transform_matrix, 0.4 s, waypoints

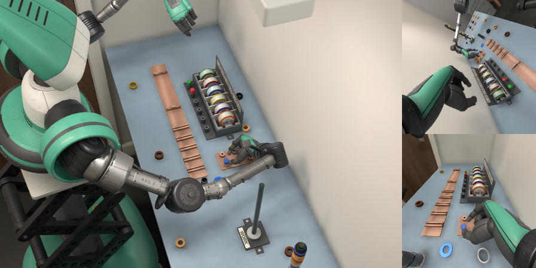R 506 -202 50, -54 24 -81, 42 91 -1, 11, tips 15 28 124, 16 66 125, 6 43 74, -10 41 69, -21 39 60. L 541 184 285, 40 -7 -91, 17 98 -1, 16, tips 15 -25 124, 15 -68 126, 6 -44 74, -10 -40 66, -21 -39 60. Base. Camera -47 -1054 1540, 27 53 -80, 89 -46 0
right matrix: -0.732 0.421 -0.535 0.506 0.349 0.907 0.236 -0.202 0.585 -0.014 -0.811 0.050; gripper: 0.011; thumb: 0.015 0.028 0.124; index: 0.016 0.066 0.125; middle: 0.006 0.043 0.074; ring: -0.010 0.041 0.069; little: -0.021 0.039 0.060
left matrix: -0.901 0.173 0.397 0.541 0.156 0.985 -0.075 0.184 -0.404 -0.005 -0.915 0.285; gripper: 0.016; thumb: 0.015 -0.025 0.124; index: 0.015 -0.068 0.126; middle: 0.006 -0.044 0.074; ring: -0.010 -0.040 0.066; little: -0.021 -0.039 0.060
base: 0.000 0.000 0.000

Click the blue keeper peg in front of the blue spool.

right matrix: -0.878 0.450 -0.166 0.499 0.446 0.893 0.062 -0.199 0.176 -0.019 -0.984 0.056; index: 0.015 0.065 0.125; middle: 0.006 0.044 0.075; ring: -0.010 0.040 0.066
left matrix: -0.901 0.173 0.397 0.540 0.156 0.985 -0.074 0.183 -0.404 -0.005 -0.915 0.285; thumb: 0.015 -0.026 0.124; middle: 0.006 -0.043 0.074; ring: -0.010 -0.040 0.065
